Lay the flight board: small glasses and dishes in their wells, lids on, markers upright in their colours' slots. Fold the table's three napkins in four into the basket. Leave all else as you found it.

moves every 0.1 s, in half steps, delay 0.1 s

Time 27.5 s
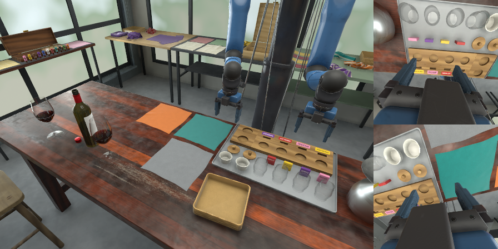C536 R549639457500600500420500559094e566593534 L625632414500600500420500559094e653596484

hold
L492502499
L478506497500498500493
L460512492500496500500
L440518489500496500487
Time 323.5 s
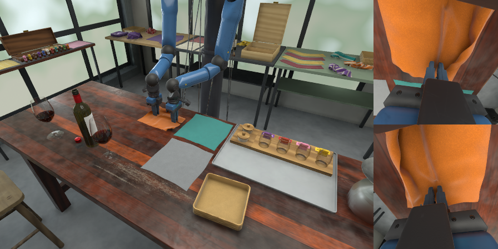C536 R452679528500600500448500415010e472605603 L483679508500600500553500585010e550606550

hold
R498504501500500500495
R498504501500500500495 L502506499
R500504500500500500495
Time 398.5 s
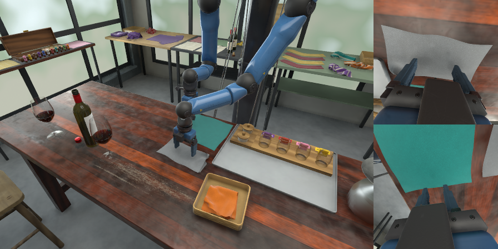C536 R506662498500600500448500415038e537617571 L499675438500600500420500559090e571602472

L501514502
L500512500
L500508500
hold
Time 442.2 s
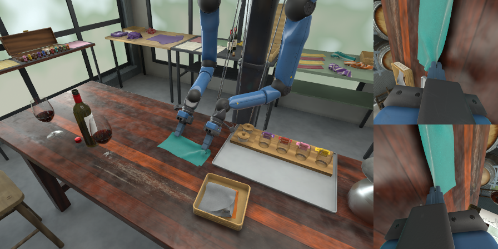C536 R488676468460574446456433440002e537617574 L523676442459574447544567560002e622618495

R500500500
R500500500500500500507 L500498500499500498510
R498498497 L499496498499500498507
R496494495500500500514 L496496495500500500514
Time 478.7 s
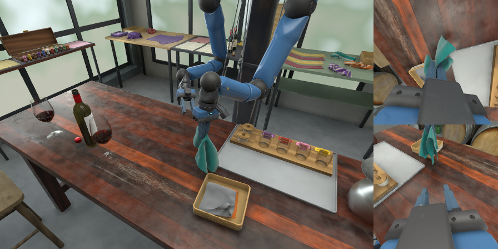C536 R505645476514549414404488477039e557612580 L518636419490599489587514547006e583608468

R516492471482498479500 L496500518496534495500
R514494475483500480500 L496500515496532495500
R509496486 L499498508498518497500
R502498496496500498500 L500498503500506500500
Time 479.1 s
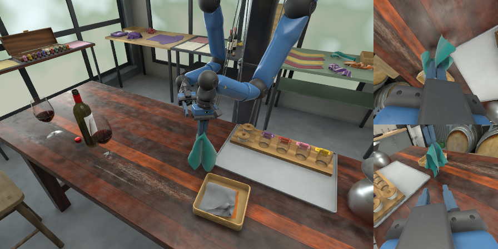C536 R508643470521535409403500477035e553613578 L517636422492599489596511524006e583608470

R500500500
hold
hold
hold
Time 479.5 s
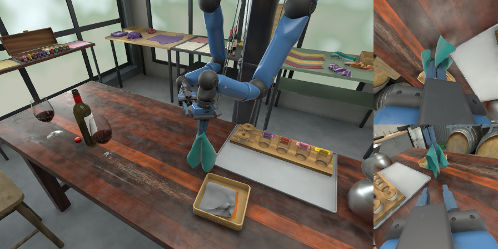C536 R508643470521534408403499477035e553613578 L517636422491599489597511523006e583608470

hold
hold
hold
hold
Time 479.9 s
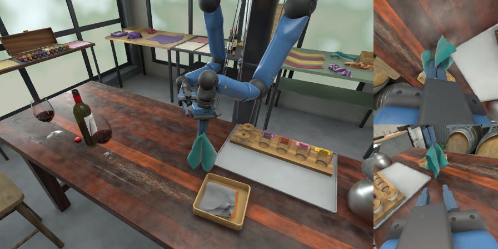C536 R508643470521534408403499477035e553613578 L517636422491599489597511523006e583608470

hold
hold
hold
hold
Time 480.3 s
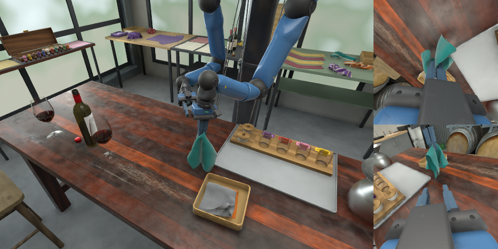C536 R508643470521534408403499477035e553613578 L517636422491599489597511523006e583608470

hold
hold
hold
hold
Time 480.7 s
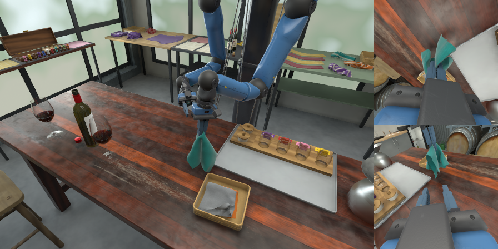C536 R508643470521534408403499477035e553613578 L517636422491599489597511523006e583608470

hold
hold
hold
hold
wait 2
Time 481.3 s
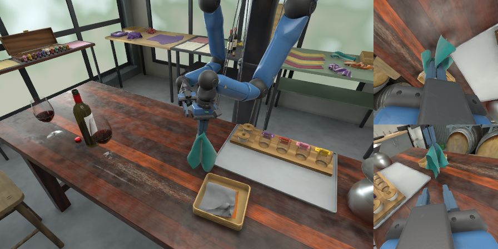C536 R508643470521534408403499477035e553613578 L517636422491599489597511523006e583608470

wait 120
L500498500
R500500500e499492498 L500492500e500492500
Re498482497 L500482500e500482500
Re496476498 L501474502e500474500
Re495472496 L501470502e500470500
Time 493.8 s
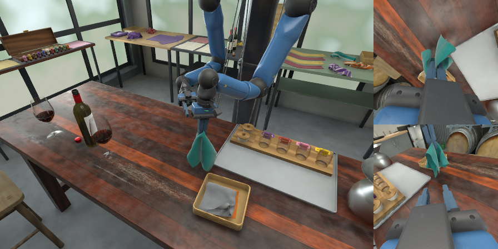C536 R508643470521534408403499477035e553611578 L517634422491599489597511523006e583606470

Re494466495 L500466500e500464500
R500502500e494466495 L500464500e500462500
Re494466495 L500464500e500464500
Re494470495 L500468500e500466500
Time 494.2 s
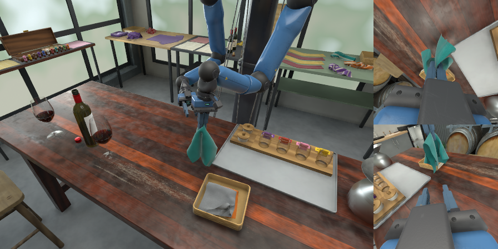C536 R508643470521534408403499477035e552604577 L517627422491599489597511523006e583599470

R501498502e495474496 L500472500e500472500
Re498480497 L501478502e500478500
R500498500 L501486502e500486500
hold
